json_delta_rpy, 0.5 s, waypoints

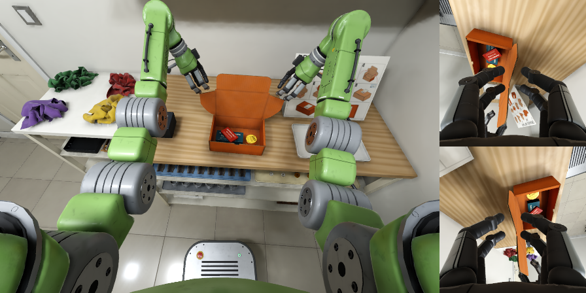R 664 -251 1125, 13 39 -91, -94 33 1, 27, tips 18 -21 146, 18 22 146, -18 22 146, -18 -22 146. L 700 69 1127, 3 -42 -91, 99 12 -2, 27, tips 18 21 147, 18 -22 146, -18 -21 147, -18 22 147. Base. Head 0 56. Camera 108 -1 1569, 56 0 -83, 0 -100 0

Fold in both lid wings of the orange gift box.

{"right": {"position": {"x": 4.9, "y": 14.8, "z": -49.9}, "rotation": {"roll": -0.2, "pitch": -0.4, "yaw": 0.0}, "grip": 0.09, "thumb": {"thumb_x": 0.0, "thumb_y": 8.4, "thumb_z": -0.1}, "index": {"index_x": 0.0, "index_y": -7.6, "index_z": 0.0}, "middle": {"middle_x": 0.0, "middle_y": -7.7, "middle_z": 0.0}, "ring": {"ring_x": 0.0, "ring_y": 7.7, "ring_z": 0.0}}, "left": {"position": {"x": 2.6, "y": -16.6, "z": -51.8}, "rotation": {"roll": 0.8, "pitch": -0.9, "yaw": -1.2}, "grip": 0.12, "thumb": {"thumb_x": 0.0, "thumb_y": -7.8, "thumb_z": -0.1}, "index": {"index_x": 0.0, "index_y": 6.3, "index_z": -0.5}, "middle": {"middle_x": 0.0, "middle_y": 6.8, "middle_z": -0.5}, "ring": {"ring_x": 0.0, "ring_y": -6.8, "ring_z": -0.5}}, "base": {"forward": -0.4, "left": -0.2, "turn_left": 0.0}, "head": {"pan": -0.1, "tilt": 0.0}}
